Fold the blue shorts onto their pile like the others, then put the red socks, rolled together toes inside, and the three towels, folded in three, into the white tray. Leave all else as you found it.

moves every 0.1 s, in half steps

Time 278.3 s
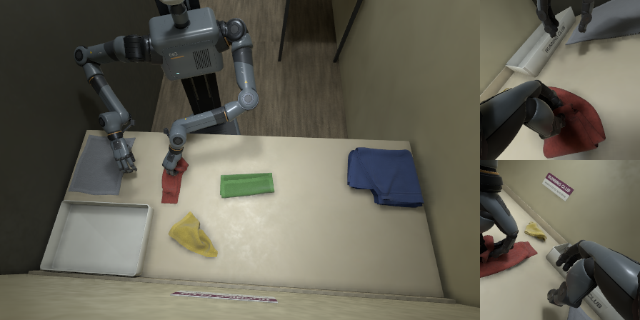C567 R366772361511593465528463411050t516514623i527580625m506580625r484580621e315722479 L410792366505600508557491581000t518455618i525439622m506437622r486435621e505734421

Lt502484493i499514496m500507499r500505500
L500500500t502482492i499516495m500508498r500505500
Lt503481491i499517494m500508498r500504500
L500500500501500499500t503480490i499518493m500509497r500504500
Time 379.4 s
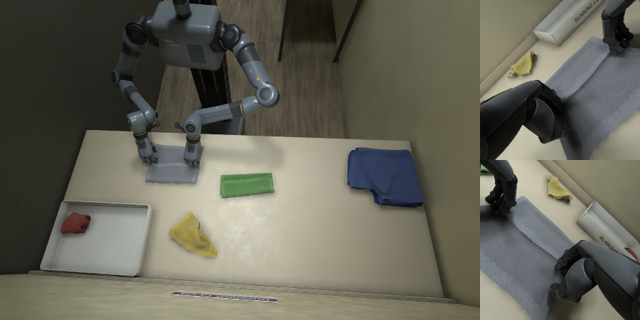C567 R382791382499599512504512401025t516526624i525568625m506567624r485569621e340758479 L433791377502599512523487596026t517475623i525432625m506432625r486432621e526720416

R500496521494502500500 L506496519494496500500i500498500
R501496526493502498500r500502500 L506494524493494501500t500503500i500497500r500497500
R501496526492502500500t500498500i500502500m500502500r500502500 L507496529493494501500m500498500r500498500
R500498527492502500500t500498500i500502500m500502500r500502500 L507498529492496500500t500503500i500498500m500498500r500498500
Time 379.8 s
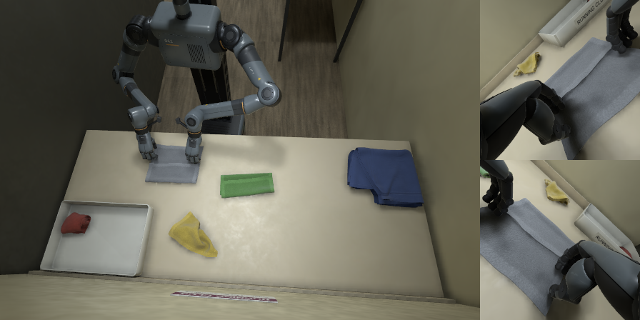C567 R383790386499600507503507400032t516523624i526571625m506571624r485571621e339759485 L435790382501600507520493598033t517478623i526429625m506429625r485429621e528721417

R501502528493502498500m500502500r500502500 L507502526490498501500
R500502527493500498500 L507504526491500502500t500501500
R500502521494500500500 L506504522493500501500
R501502516496500501500 L503502516
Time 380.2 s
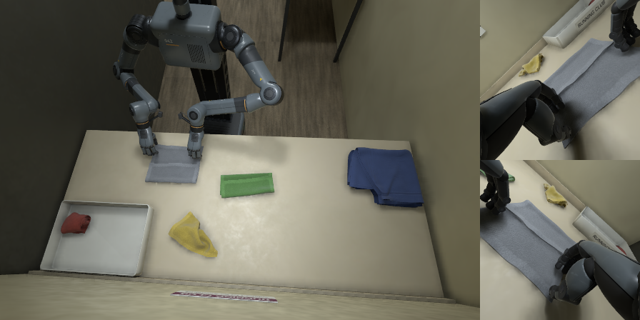C567 R383791392500600501502501400035t516521624i526572625m506572624r485573621e338760493 L436791387500600500519500598035t517479623i526428625m506427625r485427621e530723420

hold
R500502503 L501500501500500500500
hold
hold
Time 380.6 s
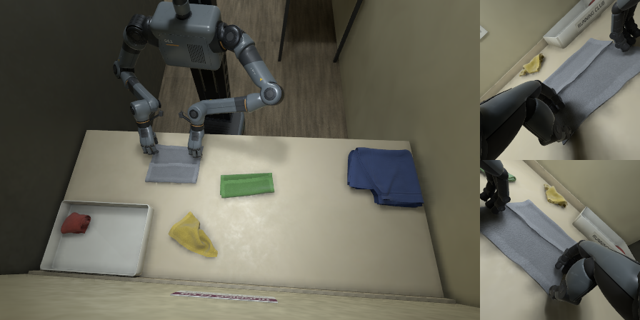C567 R383791393500600500502500400035t516521624i526572625m506573625r485573621e338760495 L437791388500600500519500598035t517479623i526428625m506427625r485427621e531724420

R500500500 L500502500
R500506500 L500508500
R500514500 L499514501
R500516500 L500516500
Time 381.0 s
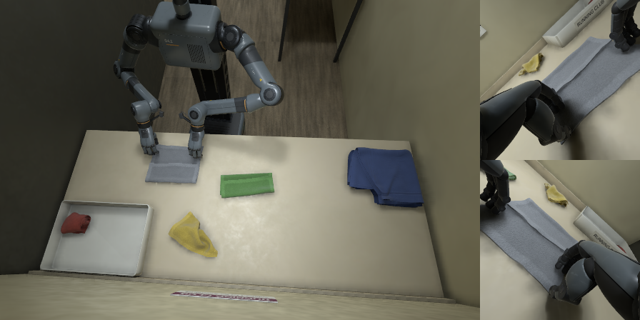C567 R383793393500600501502501400035t516521624i526572625m506573625r485573621e338760495 L436793388500600500519500598035t517479623i526428625m506427625r485427621e530724420

R500516500 L500516500
R500512500 L500512500
R500510500 L501512501i500499500
R500510500 L501510501
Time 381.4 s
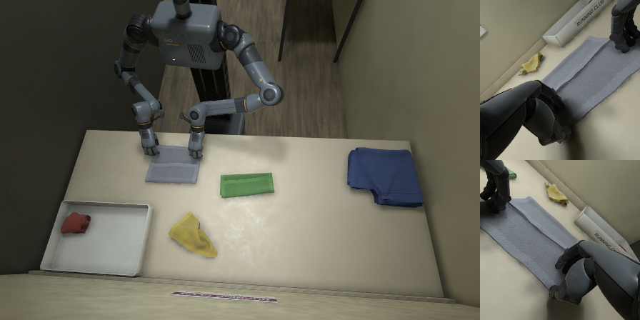C567 R383795393500600500502500400035t516521623i526572625m506572624r485573621e339761495 L436794388500600499519501598035t517479623i526428624m506428624r485427621e530725421

Rt501499500
hold
R500510500m500501501
Ri500501500 L500508500
Lt501500501i500499501m500499501
R500508500
Rm500502501
Lt501501500
L500508500
Rt501499501 Li500498500
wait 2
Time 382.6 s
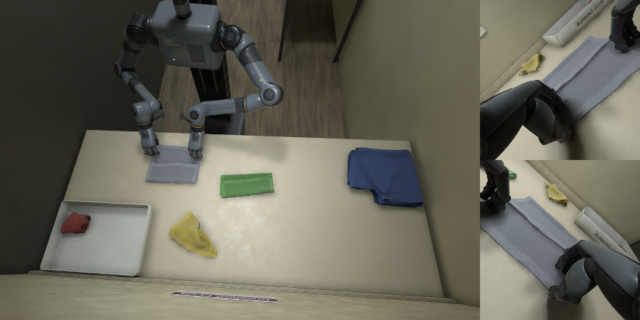C567 R383795393499600500502500400035t517521624i526572625m506572624r485573621e339761495 L436794388500600499519501598035t517479624i526427625m506427625r485427621e530725421

Rm500503501
R500510500
Rt501498500 L500508500500500500500
L501508501499500501500
R500508500i500502500
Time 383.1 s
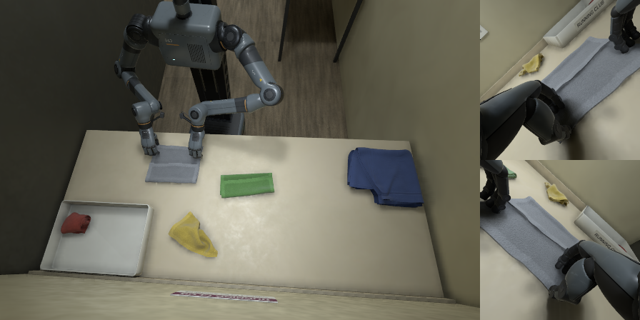C567 R383795393499600500502500400035t517521624i526572625m506572624r485573621e339761495 L437794388500600498519502598035t517479624i526427625m506427625r485427621e530726421

Rt501498500 Li500499500
Rm500503501 Lt500502500
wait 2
R500510500t500498500
Ri500501501
Rm500504501
hold
Ri500501500 Lt500502500i500500499m500500499
Rt500501500i500498500m500500501r500498500 Lt500499501i500502500m500502500r500502500
R500510497t500506499i500495499m500499500r501493500 L500508497t500493499i500504499m500503499r501506500
R499508496t501515497i499490498m500496499 L500508494t501483496i499510498m500505499
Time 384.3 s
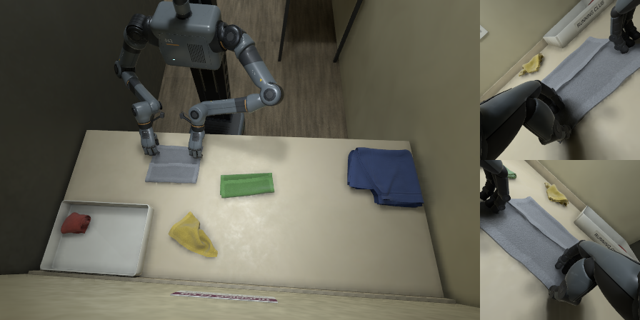C567 R383795393499600499502499400033t517522623i526571625m506571624r485571621e339761495 L436794388500600498519502598033t517478624i526428624m506428624r485430621e530726421

R499508496t502527492i499484496m500493498 L499508493t503471491i499516496m500509498
R500508494500500500500t503532488i498481494m500490497r500497500 L499506493t504469488i499518495m500510498r500502500
Rt503524490i499484495m500491498r500496500 L500506494499500499500t503478491i499514496m500509498r500503500
R500506497i499486496m500493499r500495500 L502504496t502484493i499513497m500507499r500505500
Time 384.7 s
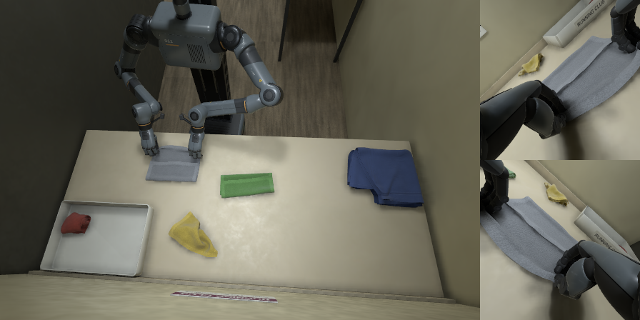C567 R383795392500600499502499400002t518543618i525560622m506563622r486565621e339761495 L436794387500600497519503598000t519456618i525440622m506438622r486434621e530726421

R499508496t503517492i499485495m500493499r500495500 L502506496t502484493i499514496m500506499r500505500
R500508494t503519491i499484494m500493498r500495500 L500508494t502482491i499515495m500507498r500505500
R499510493t503520491i499483494m500493499r500496500 L500508494t502481491i499516494m500507498r500505500
R499510493500500500500m500493498r500497500 L500508492m500507498
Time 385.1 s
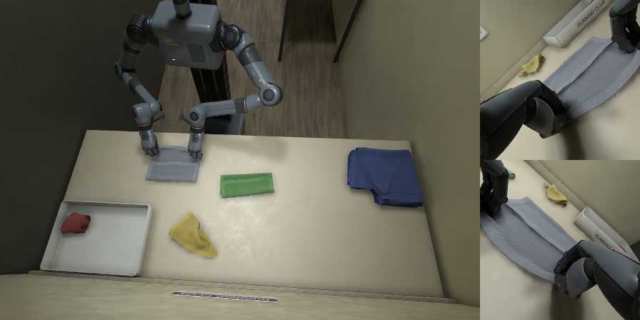C567 R383795391500600499502499400000t518543619i525559623m506559622r486559621e339761494 L436794386500600497519503598000t518456619i525441623m506441622r486441621e530726421

Rt503522489i498482493m500493498r500497500 L500508492t503479490i499517494m500507498r500503500
R497510494t504523488i498481492m500492497r500497500 L500508492t503478489i499518493m500508497
R499510493 L500510492r500502500
R499510493t504524488i498481492m500492497 L500510492t503477488i498519492m500509497
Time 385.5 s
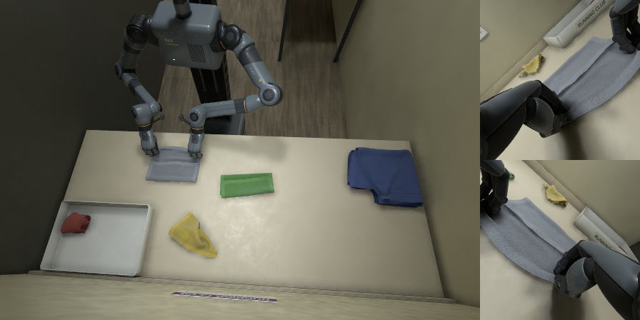C567 R383795390500600498502498400000t517543620i525558624m506558623r487555621e339761493 L436794385500600497519503598000t518456619i525441624m506442623r487443621e529726420

Rm500492497r500499500
Rr500499500 L502508496r500501500
Rt505525487i498481492m500491497 Lt503476488
Rr500499500 Lr500501500
Rt505526487i498480492r500499500 Li498520492
Ri498480491m500491496r500498500 Lt503476487m500509496r500501500
Rt505527486m500490496
Rt505528486i498479491r500498500 Lr500501500
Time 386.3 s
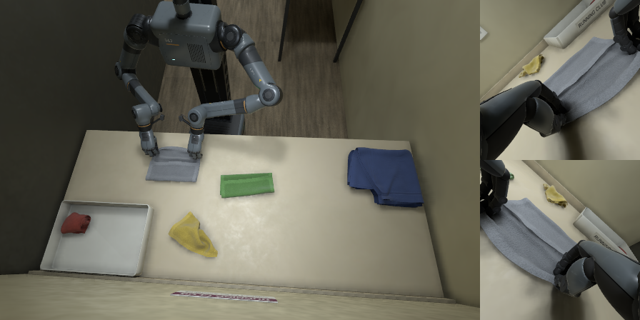C567 R383795389500600498502498400000t516543621i524556624m506557624r487552621e340761493 L436794384500600497519503598000t518456620i525441624m506443623r487446621e529726420

R497510500 Lt503475486i498520491m500509496
R496502498503500500500 L503502497504500499500
R493494495507500499500t505529485i498479490m500489496r500499500 L503494494507500499500
R492480491511500501500m500488495r500499500 L501480489513498499500m500509496
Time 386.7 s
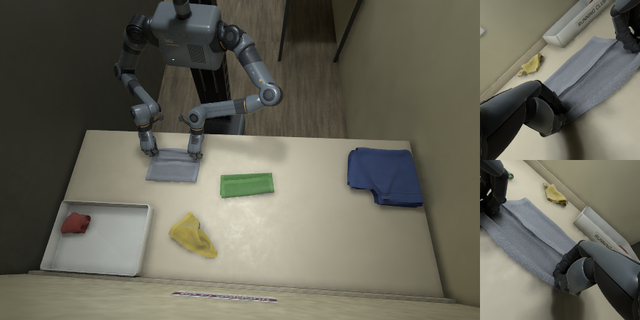C567 R382794389500600502502502400000t516546621i524550623m506558625r487551621e339761492 L436793384500600501519499598000t518456620i525441624m506443623r487447621e529725420

R492466485514500501500i499482491 L501468483516498497500
R496462477514500501500r500499500 L501464480516500497500
R497464470515500502500 L500466476516500497500i498521491
R498472464517500501500 L497472467516500497500r500501500
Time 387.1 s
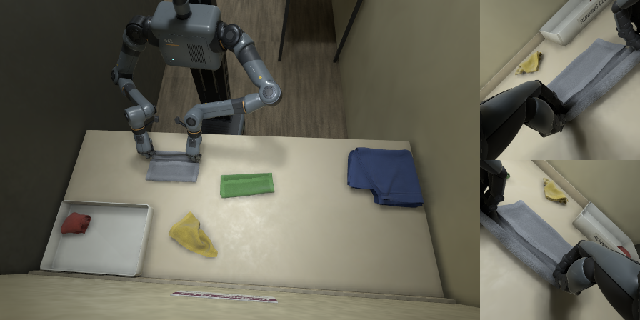C567 R381786384500599513502513401000t515546621i524550623m506558625r487550621e339758481 L436786380503599513518487597000t518456620i525441624m506443623r487447621e528720417

R498480459517500501500 L496480463517500498500t504474486m500509496
R498490456517500501500 L496490460517500498500
R497496455518500502500 L498494459519500497500e475484482
R497498455520500501500 L498498459519500497500e471484480
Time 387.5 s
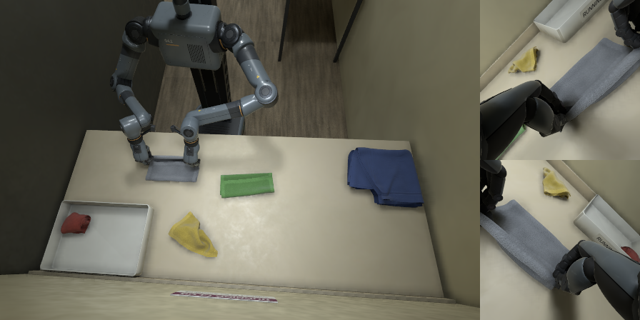C567 R381784375499596527502527404000t515546621i524550623m506558625r487550621e342754466 L435783371505596526518473595000t518456620i525441624m506444623r487448621e524716414

R497502455520500501500 L498502459519500497500
R498512456517500501500 L498512462519500497500
R496520460517500501500 L498518464516500497500m500509496
R497520470514500501500 L499520474513500496500
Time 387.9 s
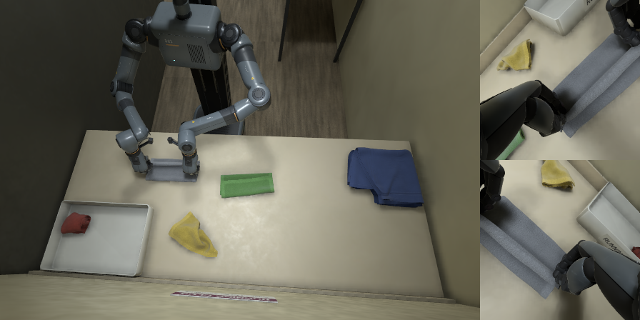C567 R380786366499591540502540409000t515546621i524550623m506558625r487550621e347749454 L434786364507592539517460590000t518456621i525442624m506444623r487448621e516715410

R500516482508500500500 L499516484509500498500
R499508493 L500510494t504473486
L501502499500500500500m500509496
Li498521491
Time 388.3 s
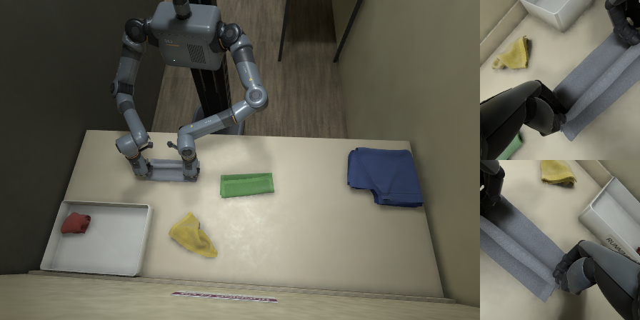C567 R380788365499590543502543410000t515546621i524550623m506558625r487550621e350748450 L434788363508590542517457589000t518456621i525441625m506444624r487448621e513716409

Lm500510496r500501500
R500502500 Lt504473485i498522490
hold
R500502500 Lm500510495
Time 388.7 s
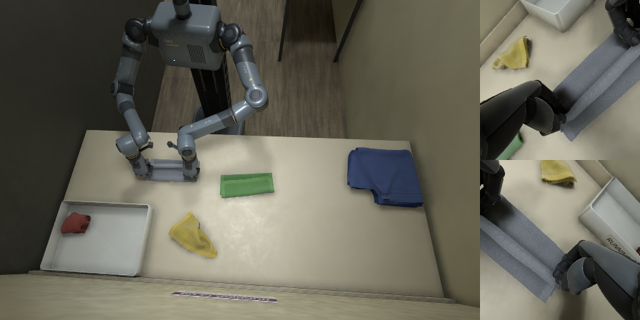C567 R380788365499591542502542409000t515546621i524550623m506558625r487550621e349748451 L434788362508591542517457589000t518456621i525441625m506444624r487448621e514716409

R499502499 L501502499
hold
R500500500
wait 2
R499500499
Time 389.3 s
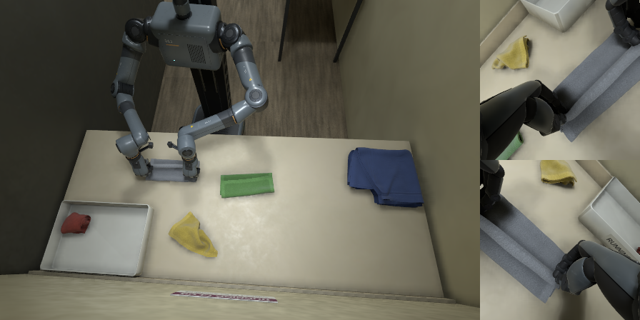C567 R380788364499591542502542409000t515546621i524550623m506558625r487550621e350748450 L434788362508591542517458589000t518456621i525441625m506444624r487448621e513716409

R499500496
R499500493 L500500497
R499500490
R499500490 L500498497
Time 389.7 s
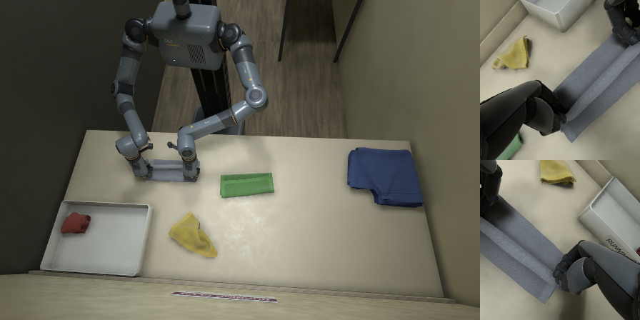C567 R380788363499591542502542409000t515546621i524550623m506558625r487550621e350747449 L434788362508591542517458589000t518456621i525441625m506444624r487448621e513716409

R500500492t506525486
R499500496494500500500t505518491i499489495m500490496r500502500 L500500500493500501500t502480491i499517493m500507497r500499500
R499498501489500499500t503503499i500500499m500496498r499506500 L501500501489500502500t500497498i499507497m500501499r500495500
R498496504484500501500t502488503i501510501m500503500r499508500 L501498504486500502500t499511502i500498499m500495500r499490500
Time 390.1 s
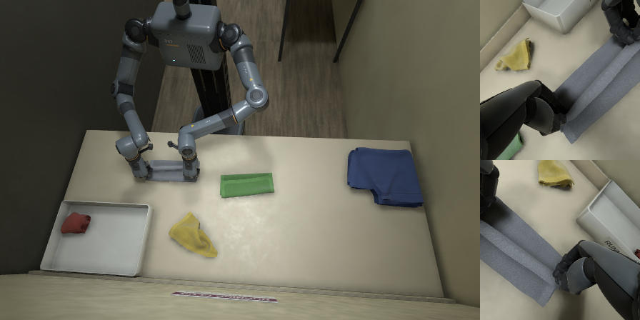C567 R380789362499592540502540408000t515545621i524551623m506558625r487551621e350748450 L434788361507592539517461590000t518456621i525441625m506444624r487448621e515717410

R500496506484500501500t501489503i501507501m500500499 L503498506486500502500t499510503i500499500m500497501r499493500
R501498504486500499500t501483503i501512502m500505500r499509500 L501498507486500502500t499516503i501493501m500491501r499491500
R501498504487500498500t500492501i501506501m500502500r500504500 L498498507487500504500t499508501i500496500m500496500r500496500
R500498506489498499500t500492500i501507500m500507500r499508500 L500498506489500502500t500507500i501494500m500494500r499494500
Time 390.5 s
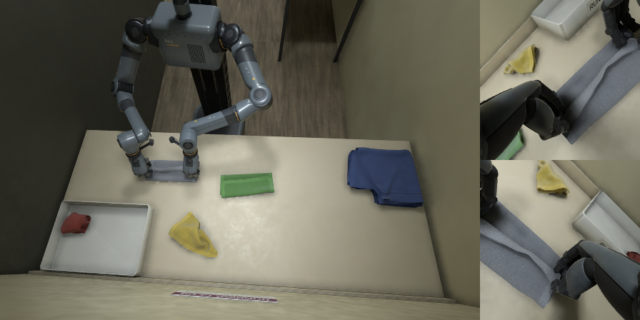C567 R380788362499596528502528404016t517530624i525563625m506562625r486562621e347750455 L434787362505596528518472594019t517471624i525436625m506436625r486437621e518717411

R500500506492498500500 L501498504493500501500
R501498504t500497500 Lt500502500
Rt500499500 L499500501
hold
